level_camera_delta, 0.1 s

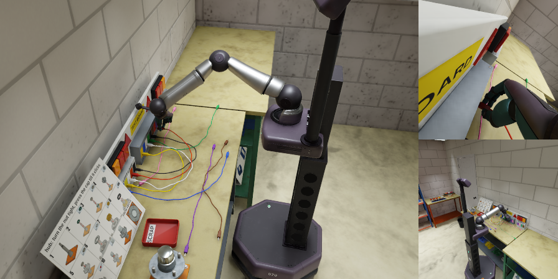R -245 1147 1550, -10 100 2, 19 0 98, 7, tips 15 37 124, 23 59 125, 7 59 124, -10 43 56, -22 42 51. Base. Camera 2070, 0 62 78, 100 0 0

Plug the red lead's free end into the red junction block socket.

R496500501500500500493t503521492i499489496m499491496r500500500l501499501 B500500500
